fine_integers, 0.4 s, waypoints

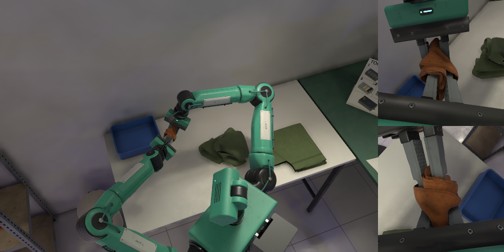R 531 -170 307, 10 45 -89, 93 26 24, 20. L 514 -149 327, 34 -85 -40, -86 -10 -51, 12. Base. Camera -149 489 1650, 39 -45 -80, -77 -64 -1
53095,-16999,30704,-16810,-23437,-6491,1954,51445,-14917,32707,15027,-18594,14853,1200,0,0,0

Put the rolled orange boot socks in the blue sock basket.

53044,-16813,30713,-16816,-23419,-6502,1165,51402,-14464,32904,16452,-16370,13775,1246,-1,0,0
